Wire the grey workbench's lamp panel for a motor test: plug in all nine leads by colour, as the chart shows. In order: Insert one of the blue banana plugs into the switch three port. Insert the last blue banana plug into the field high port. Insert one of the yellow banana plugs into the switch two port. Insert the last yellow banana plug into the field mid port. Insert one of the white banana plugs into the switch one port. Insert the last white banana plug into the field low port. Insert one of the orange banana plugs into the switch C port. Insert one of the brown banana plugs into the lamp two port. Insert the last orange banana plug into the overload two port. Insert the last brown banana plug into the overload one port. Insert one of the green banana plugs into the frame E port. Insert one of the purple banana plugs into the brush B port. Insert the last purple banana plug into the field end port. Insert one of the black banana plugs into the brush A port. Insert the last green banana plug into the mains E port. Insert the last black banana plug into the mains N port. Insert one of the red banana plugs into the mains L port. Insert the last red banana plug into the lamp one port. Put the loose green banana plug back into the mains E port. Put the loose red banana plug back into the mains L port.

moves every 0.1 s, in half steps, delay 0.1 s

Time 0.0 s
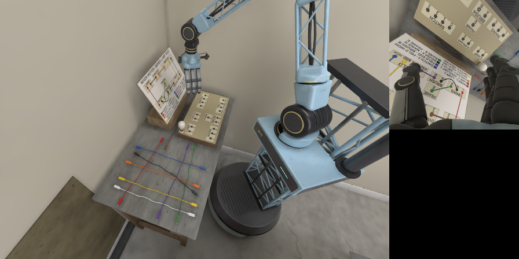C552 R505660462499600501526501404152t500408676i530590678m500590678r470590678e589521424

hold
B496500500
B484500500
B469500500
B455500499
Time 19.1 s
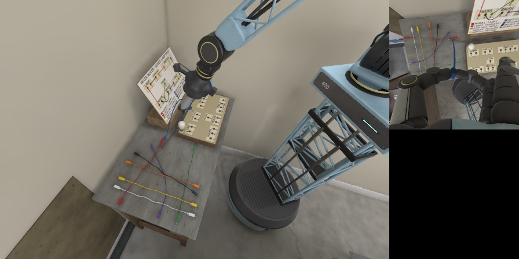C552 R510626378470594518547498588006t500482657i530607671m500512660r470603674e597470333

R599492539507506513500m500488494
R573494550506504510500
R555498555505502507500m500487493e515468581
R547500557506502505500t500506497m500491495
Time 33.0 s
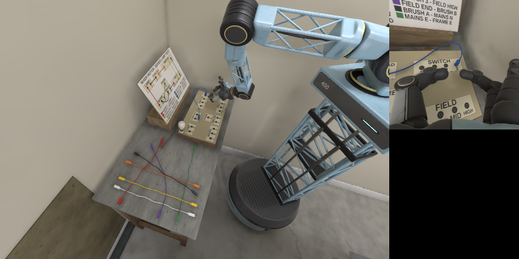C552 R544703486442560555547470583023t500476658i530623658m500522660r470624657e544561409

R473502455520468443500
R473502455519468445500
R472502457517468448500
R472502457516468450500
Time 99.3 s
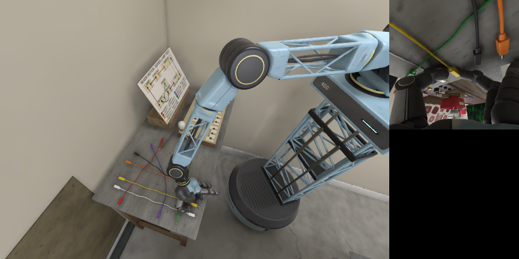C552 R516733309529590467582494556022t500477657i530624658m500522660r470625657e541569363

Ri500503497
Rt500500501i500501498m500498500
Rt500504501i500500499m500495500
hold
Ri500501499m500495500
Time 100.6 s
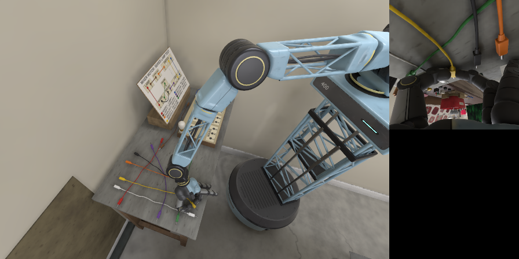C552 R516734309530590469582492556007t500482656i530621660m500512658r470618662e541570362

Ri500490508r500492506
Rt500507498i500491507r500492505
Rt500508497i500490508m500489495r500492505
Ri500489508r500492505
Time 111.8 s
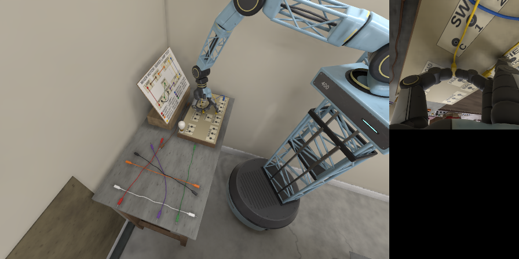C552 R530720460513597478597492524004t500484658i530605672m500512661r470594676e559548443

Rt500506497m500488494
Rt500507496m500487492
Rt500508496m500486492
Rt500509495m500485491
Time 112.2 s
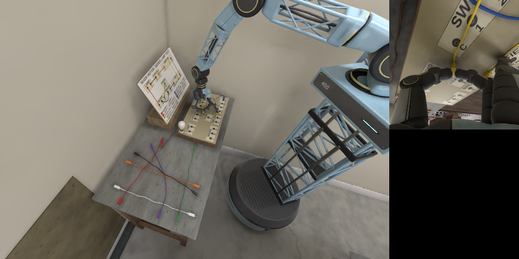C552 R530720460514597479597491524004t500484658i530605672m500512661r470595676e558549442

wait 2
Ri500505497m500486491
Rt500504497m500493494r500506497
Rt500496499i500512492m500504498r500518490
Rt500492500i500516487m500510499r500526483
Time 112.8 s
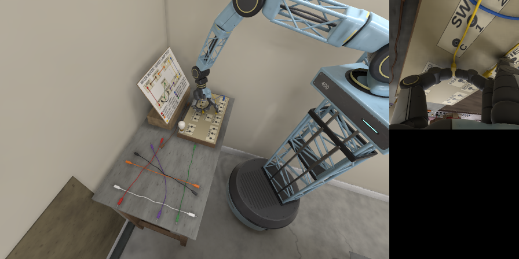C552 R530720460514597479597492524004t500484658i530608670m500512660r470598675e559549443

Rt500491500i500515487m500511500r500522485
Rt500494500i500511490m500508501r500514489
Ri500507493
hold
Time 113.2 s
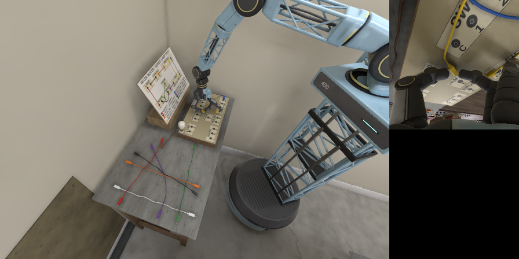C552 R531721460512597478597493524022t500476658i530619662m500522660r470623658e559549444

Ri500503497
hold
Ri500503497
R500498500i500503497
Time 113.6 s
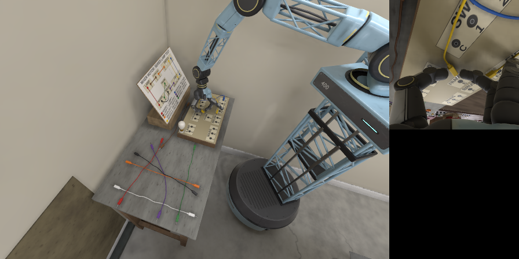C552 R531721460512597478597493524023t500476657i530617663m500522660r470624657e559549444

R500492500
R500482500497500501500
R500470500492500498500i500506495
R501462503482502495500i500506495
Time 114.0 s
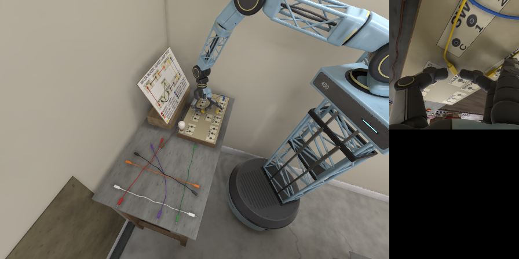C552 R530718460512597477597494524023t500475657i530615665m500522660r470624657e560546445

R500460504474502494500
R499470506473502495500i500505496
R500482504479502496500i500505496
Ri500505496
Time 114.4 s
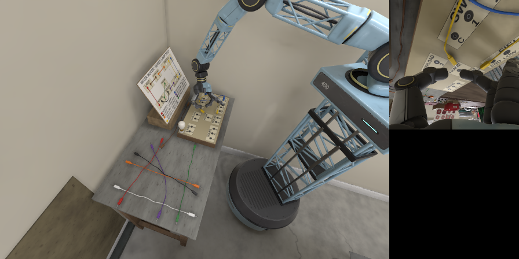C552 R531711461515591462597493524023t500475657i530619662m500522660r470624657e564548451

R500498500496500500500i500504496
hold
Ri500503497
Ri500503497
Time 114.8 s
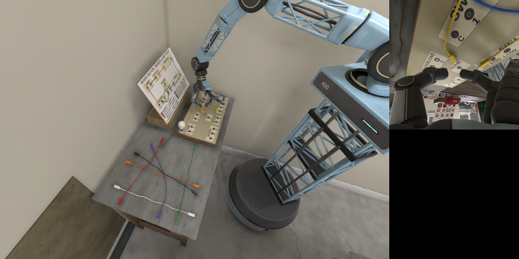C552 R531711461516590459597494524023t500475657i530621660m500522660r470624657e565549452

hold
hold
R498494499500492500500
R497488501500484500500i500503497
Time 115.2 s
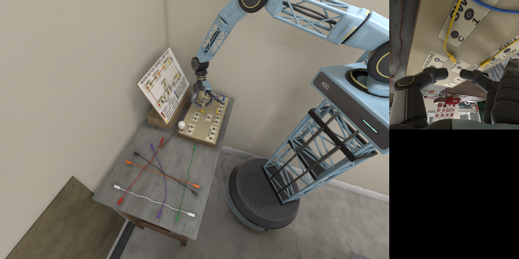C552 R531711461516590459597494524023t500475657i530620661m500522660r470624657e565549452

R495486502500468500500
R494492504500456500500
R492504503500450500500i500503497
R495514502500454500500e480524474
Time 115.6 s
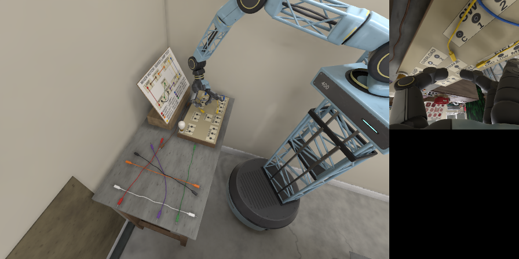C552 R530709462525590464588494547023t500475657i530619662m500522660r470625657e561550447

R498516499501464498500i500503497e485522481
R499512502501478498500i500503497
R498506499501490498500i500503497
hold
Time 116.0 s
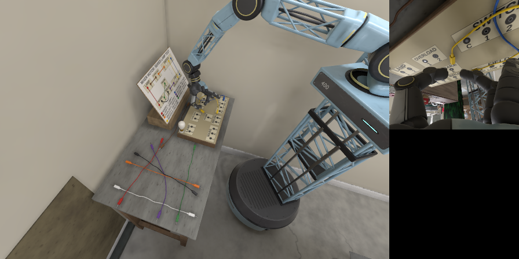C552 R529711462533590471576493565023t500475657i530617664m500522660r470625657e559554445

R501500498
hold
Ri500506495
hold
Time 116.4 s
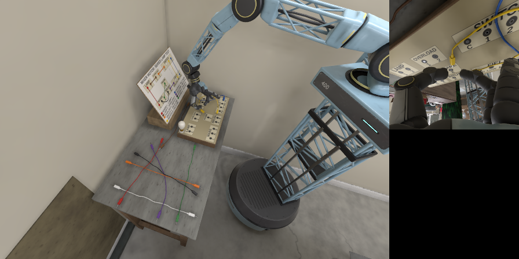C552 R529712462533590471575493566023t500475657i530616665m500522660r470625657e559554444

hold
R500510500500498500500i500505496
R501522498i500505496
R501536498500498500500i500505496
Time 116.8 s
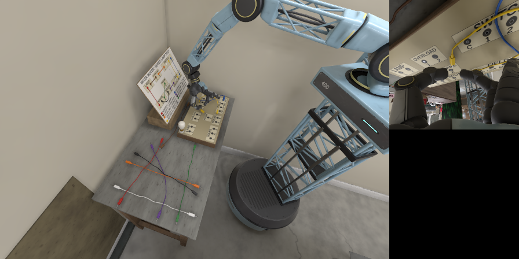C552 R529713462534590471575493566023t500475657i530620662m500522660r470625657e559556444

R501542498500498500500i500504496
R503540499
R501530498
R500518500
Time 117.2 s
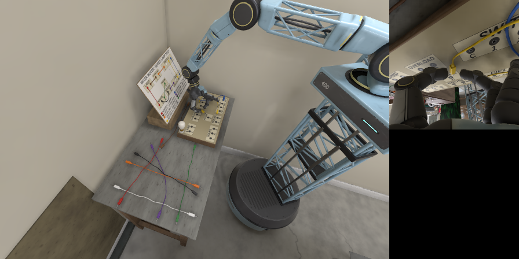C552 R529721462534589471574493567023t500475657i530624658m500522660r470625657e558563444

R500512500
hold
Rt500500501
Rt500500502
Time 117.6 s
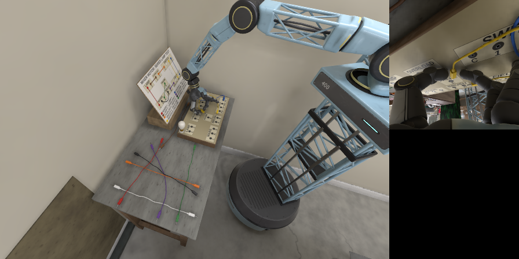C552 R529722462534590472574493567023t500476656i530625656m500522660r470625657e558564444

hold
R502506501500500500500
Rt500500502
Rt500499503
Ri500499501
Rt500500502m500499500
Rt500504501m500495500
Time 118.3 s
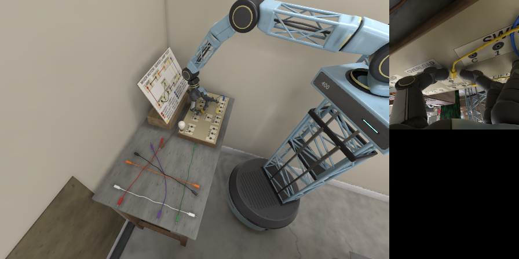C552 R529722462533590472574494567022t500477657i530625656m500522660r470625657e558564444

hold
Rm500495500
Rt500503501m500495500
Rm500495500
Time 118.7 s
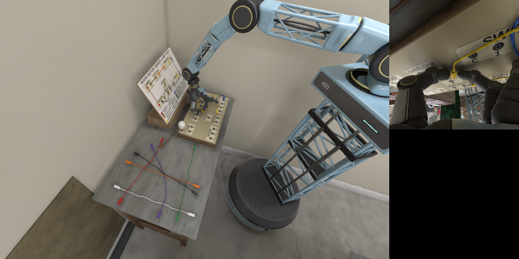C552 R529722462533590472574494567013t500480657i530625656m500516660r470625657e558564444

Rt500503500m500495500
Rt500500501m500500501
Rt500502499i500498502m500495497r500498502
Rt500505498i500493506m500490495r500493506
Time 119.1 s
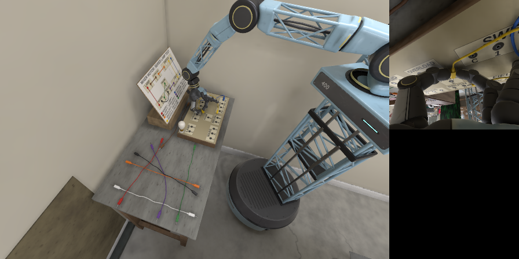C552 R529722462533590472574494567010t500481657i530625656m500514660r470624657e558564444

Rt500508496m500486492
Ri500493506r500492506
Ri500493506m500488494r500492506
Rt500508497i500492506r500492506
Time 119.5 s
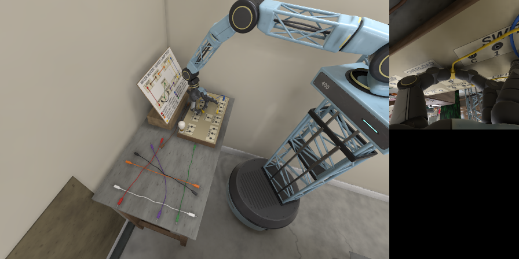C552 R529722462534590472574493567007t500481657i530623658m500511659r470615664e558564444

Rr500492505
Ri500492506r500492505
Rr500492505
Ri500492506m500488494r500492505
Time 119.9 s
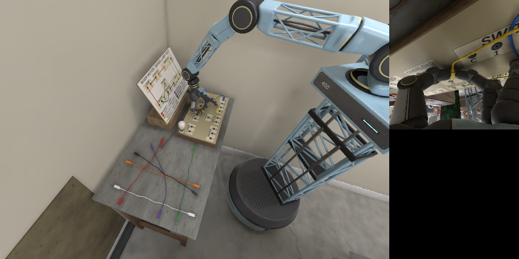C552 R529722462534590473574492567007t500481657i530622659m500511659r470606671e558564444

R503506499r500492504
hold
hold
R501500498i500492506r500496502
R501494498
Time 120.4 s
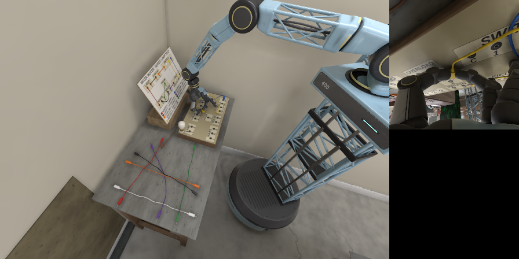C552 R529722462534590473574492567006t500481657i530621660m500511659r470598675e558564444

R501478498
R501462498t500508496i500492506
R500454500t500507497i500492505m500490495
R500456500t500505498i500492505m500493497r500499500
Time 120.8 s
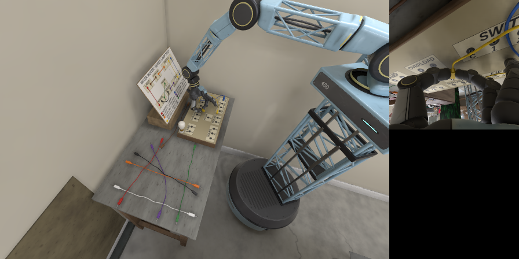C552 R529717462534590472574493567006t500482657i530613666m500511659r470595677e558557444

R500472500t500504499i500492505m500495498
Ri500492505
Rt500504498i500492504m500494497r500501500
Ri500492504
